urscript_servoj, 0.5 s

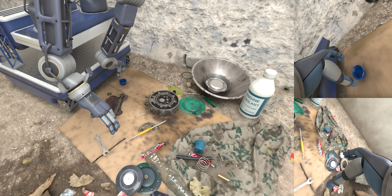R joints 18 58 -21 115 -52 -42 31, 638 -360 230, -1 0 -100, 100 0 -1, 81, tips 12 -11 103, 18 89 104, 4 90 105, -11 90 102. L joints -20 87 21 119 103 -54 42, 378 64 82, -3 14 -99, 26 -96 -14, 72, tips 13 3 105, 20 -82 105, 5 -82 105, -9 -34 55. Torso joints 13. Camera 943 -597 657, -37 63 -68, 87 49 -2
servoj([0.3170, 1.0119, -0.3660, 2.0031, -0.9142, -0.7268, 0.5367]) # right
rq_move(0) # right
set_thumb([0.012, -0.011, 0.103]) # right
set_index([0.018, 0.089, 0.104]) # right
set_middle([0.004, 0.090, 0.105]) # right
set_ring([-0.011, 0.090, 0.102]) # right
servoj([-0.3454, 1.5204, 0.3723, 2.0706, 1.7913, -0.9473, 0.7367]) # left
rq_move(28) # left
set_thumb([0.013, 0.003, 0.105]) # left
set_index([0.020, -0.082, 0.105]) # left
set_middle([0.005, -0.082, 0.105]) # left
set_ring([-0.009, -0.034, 0.055]) # left
set_torso([0.013])

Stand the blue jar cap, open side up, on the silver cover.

set_thumb([0.013, -0.011, 0.103]) # right
servoj([-0.3611, 1.6231, 0.3448, 1.9467, 1.7784, -0.9361, 0.7050]) # left
rq_move(66) # left
set_thumb([0.013, -0.003, 0.105]) # left
set_index([0.020, -0.077, 0.106]) # left
set_middle([0.005, -0.078, 0.105]) # left
set_ring([-0.009, -0.034, 0.054]) # left
